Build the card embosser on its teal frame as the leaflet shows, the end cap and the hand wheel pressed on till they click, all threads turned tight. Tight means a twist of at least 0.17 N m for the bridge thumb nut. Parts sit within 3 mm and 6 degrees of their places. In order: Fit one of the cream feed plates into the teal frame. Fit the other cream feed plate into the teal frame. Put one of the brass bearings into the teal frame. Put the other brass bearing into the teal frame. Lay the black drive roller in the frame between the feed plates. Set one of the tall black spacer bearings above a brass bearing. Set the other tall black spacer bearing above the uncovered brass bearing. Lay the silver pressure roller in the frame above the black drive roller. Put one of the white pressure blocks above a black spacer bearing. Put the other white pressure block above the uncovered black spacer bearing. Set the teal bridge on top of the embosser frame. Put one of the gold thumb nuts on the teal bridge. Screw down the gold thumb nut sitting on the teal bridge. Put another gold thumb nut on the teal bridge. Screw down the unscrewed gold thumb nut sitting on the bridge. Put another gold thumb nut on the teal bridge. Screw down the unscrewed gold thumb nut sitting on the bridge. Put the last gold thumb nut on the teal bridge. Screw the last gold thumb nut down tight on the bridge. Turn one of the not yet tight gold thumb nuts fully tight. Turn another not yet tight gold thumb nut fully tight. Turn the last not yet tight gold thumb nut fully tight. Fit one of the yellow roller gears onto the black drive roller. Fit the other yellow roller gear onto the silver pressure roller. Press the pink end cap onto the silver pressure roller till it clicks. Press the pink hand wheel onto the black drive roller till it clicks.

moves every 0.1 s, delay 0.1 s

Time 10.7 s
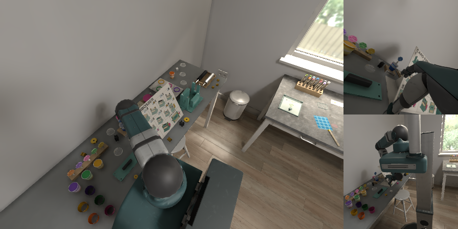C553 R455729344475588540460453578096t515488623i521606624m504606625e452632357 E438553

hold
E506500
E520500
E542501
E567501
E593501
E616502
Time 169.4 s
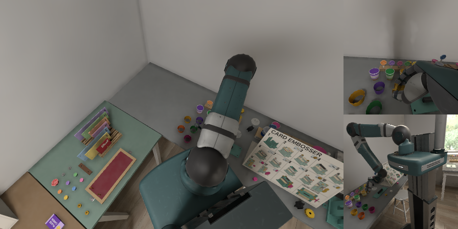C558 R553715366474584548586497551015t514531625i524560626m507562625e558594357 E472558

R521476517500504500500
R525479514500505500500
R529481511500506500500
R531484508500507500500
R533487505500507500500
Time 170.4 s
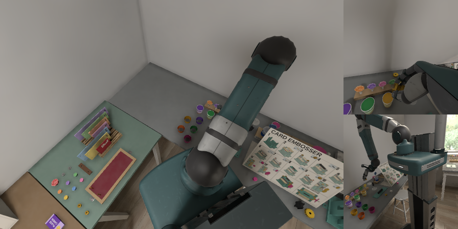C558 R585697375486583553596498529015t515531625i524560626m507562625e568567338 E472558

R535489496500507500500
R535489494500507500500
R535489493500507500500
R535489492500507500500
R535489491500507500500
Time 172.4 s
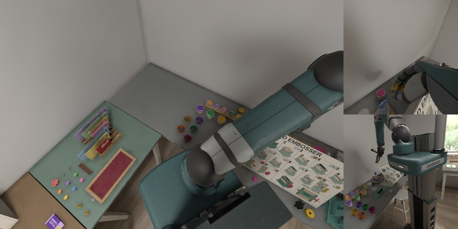C558 R652676350511583554598500481015t514530625i524560626m506562625e581555308 E472558

R526491477500506500500
R521492480500505500500
R515494485500504500500
R508497491
hold
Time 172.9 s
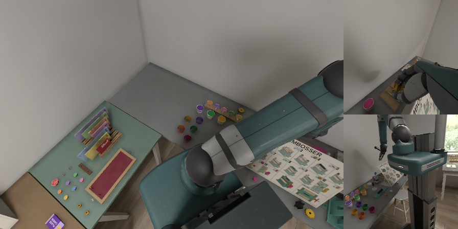C558 R663672341515583553596500472015t514530625i524560626m506562625e583555302 E472558

hold
hold
B500500496
B500500482
B500500463
R501500499 B500500447
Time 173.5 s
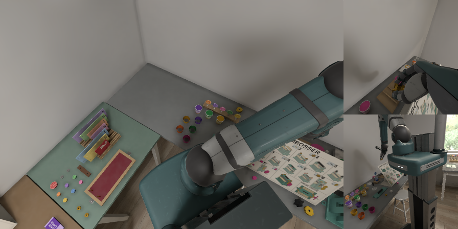C558 R664672340516583553596500472015t514530625i524560626m506562625e583555302 E472558

B500500439
B500500439
B500500447
B500500460
Rt504517495 B500500479
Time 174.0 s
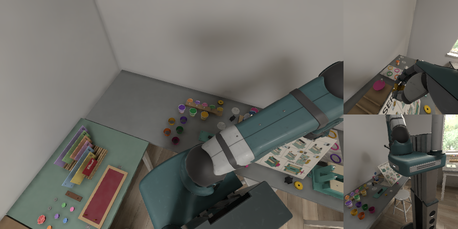C558 R664672340516583553596500472015t514530625i524560626m506562625e583555303 E472558

R499499500 B494500488
B481500480
B465501462
R503500495 B453502447
B448503442
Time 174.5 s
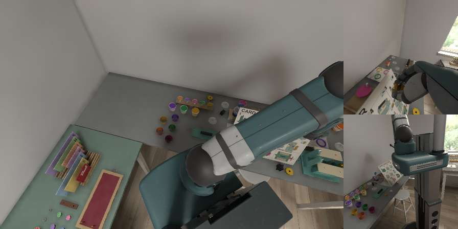C558 R664672340516583553596500472015t515530625i525560626m506562625e583555301 E472558

R500499499 B451502446
B463501459
B479501476
R498500503
R498500504
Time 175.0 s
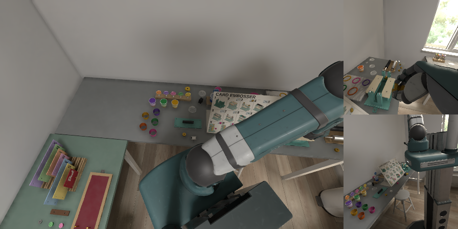C558 R663672340516583553596500472015t515530625i525560626m506562625e582555303 E472558

hold
hold
hold
hold
hold
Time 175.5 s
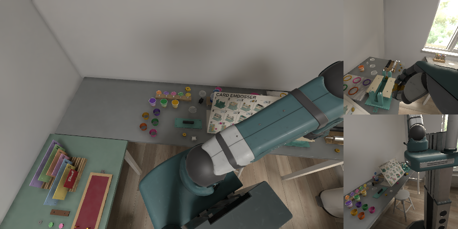C558 R663672340516583553596500472015t515530625i525560626m506562625e583555302 E472558

R499511501
R499524500
R500538501
R499546502500499500500
R498548502
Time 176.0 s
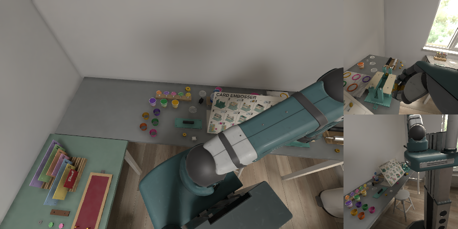C558 R663686341515583553596500472015t515530625i525560626m506562625e590565305 E472558

R498545501
R499533501
R499521501
R500509500
hold
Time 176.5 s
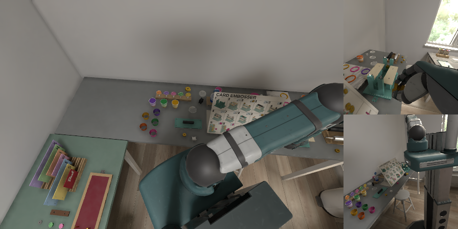C558 R663702341515583553596500473015t515530625i525560626m506562625e596577307 E472558

R500499499
hold
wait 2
Rt502517495i497488496m500495499
hold
hold
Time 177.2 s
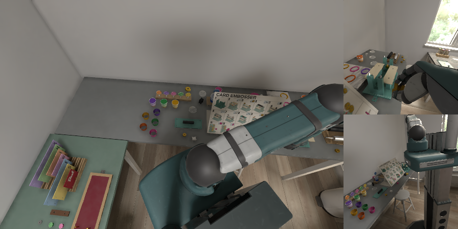C558 R663702341515583553596500473015t515530625i524560626m506562626e597578308 E472558

R505487506500499500500
R512477514500498500500
R522484527500497500500
R530500537500496500500
R534508543500496500500
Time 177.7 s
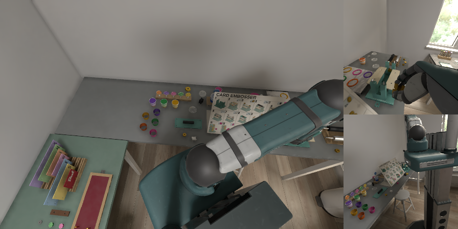C558 R668696348514583553597500475015t514530625i524560626m506562626e595575309 E472558

R532511544501496501500
R525519536501497500500
R517528526501498500500
R509530514
R503526505
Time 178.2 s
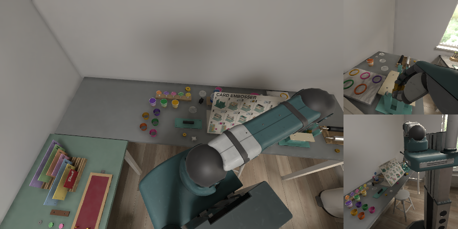C558 R682705367509583555598501481015t514530625i524560626m506562626e599594317 E472558

R500515499
R499505498
hold
Rt504517495i498489496m500494497
hold
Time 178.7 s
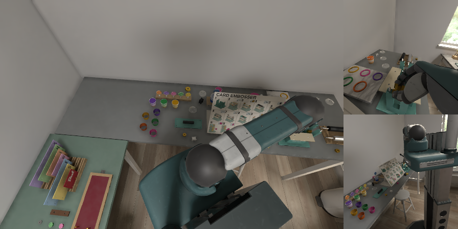C558 R683712368509583555598501481015t514530625i524560626m506562626e600601318 E472558

hold
hold
R500501500
R500503500501501500500
R500505500
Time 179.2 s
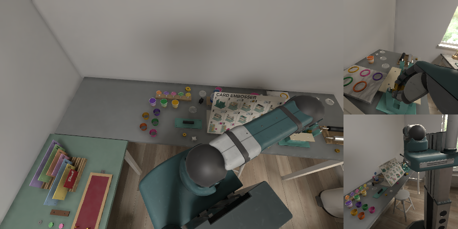C558 R683712368510583555598501481015t515530625i523560626m507562625e600601318 E472558

R500505499
hold
hold
R499500500
hold
hold
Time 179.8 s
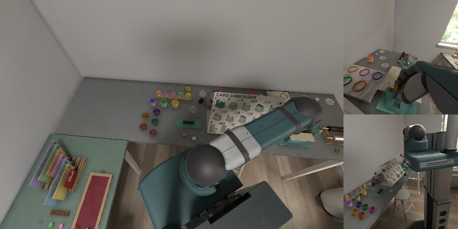C558 R683714368510582556598501480015t515530625i523560626m507562625e600603318 E472558

hold
R500506500
R500513500
R500517500
R500518500
R500518500
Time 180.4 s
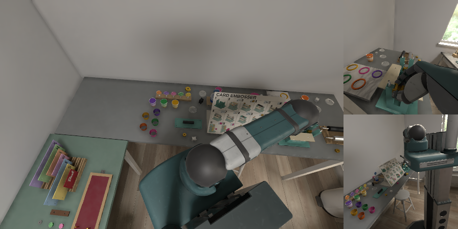C558 R683719368510583556598501481015t515530625i523560626m507562625e600609318 E472558

R500517500
R500515500
R500512500
R500507500
Rt502512497i499491497m499497499
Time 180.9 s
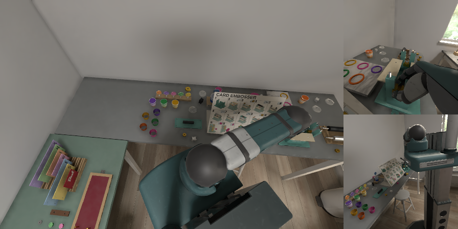C558 R683727368510583556598501481015t515530625i523560626m507562625e600616318 E472558

hold
hold
Rt501507499i499496499m500498500
Rt500501500i499500500m501500500
Rt500498500i500502500m500502500
